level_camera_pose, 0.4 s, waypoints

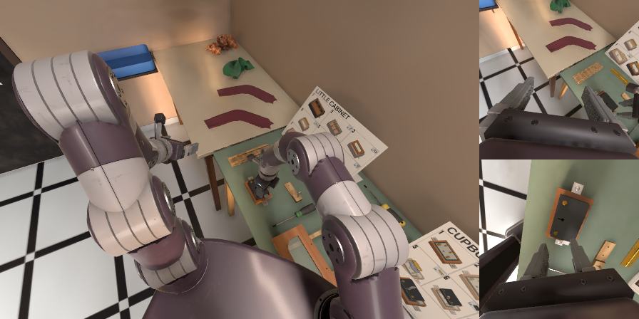R 98 772 412, -3 100 -1, 61 3 79, 43. L -201 554 473, 17 66 73, 96 5 -27, 94. Base. Camera 865, 0 81 59, 100 0 0
R525693353497600499561503579043 L450638368517566573596505473094 B500500500

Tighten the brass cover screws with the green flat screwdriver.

R531692351490599495496504600043
